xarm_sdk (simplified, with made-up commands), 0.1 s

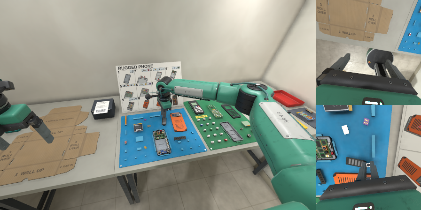R 687 -160 26, 0 0 -100, 99 13 0, 12. L 432 324 236, 0 0 -100, 0 -100 0, 110. Base. Camera 140 -16 554, 77 -15 -63, -19 -98 0
right.set_servo_cartesian([687.5, -159.6, 25.9, 180.0, -0.2, 97.7])
right.set_gripper_position(93)
left.set_servo_cartesian([431.9, 323.6, 236.0, 180.0, 0.1, 0.0])
left.set_gripper_position(850)
base.move(0.0, 0.0, 0.0)

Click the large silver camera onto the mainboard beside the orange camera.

right.set_servo_cartesian([648.0, -136.7, 32.1, 180.0, -0.1, 95.2])
right.set_gripper_position(71)
left.set_servo_cartesian([431.8, 323.7, 236.0, 180.0, 0.1, 0.0])
base.move(0.0, -0.1, 0.0)
